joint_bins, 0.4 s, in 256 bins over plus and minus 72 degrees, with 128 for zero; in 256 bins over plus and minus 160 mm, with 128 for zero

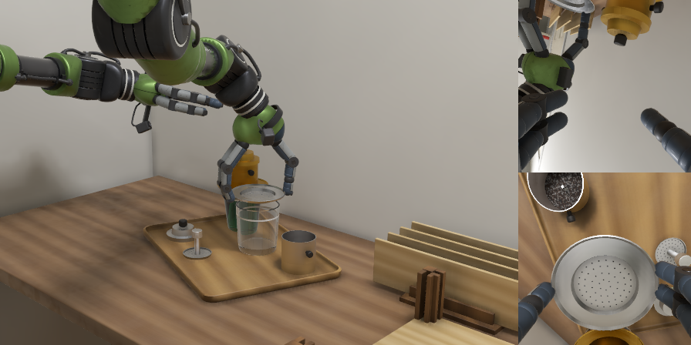R joints -27 24 55 -39 -62 -107, 599 -20 118, 0 0 -100, -84 54 0, 91, tips 0 -55 145, 12 53 146, -12 54 146. L joints 12 7 71 -96 36 -2, 634 135 245, 40 -90 -17, 89 43 -16, 68, tips 0 43 146, 12 -42 147, -12 -42 147. Torso joints 812. Base. Camera -383 -857 532, 73 62 -28, 65 -76 1

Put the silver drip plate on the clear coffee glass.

128 128 125 127 130 130 156 128 128 128 128 128 128 128 128 128 128 128 128 128 128 128 138 128 128 128 128 128 128 128 128 128 128 128 128 128
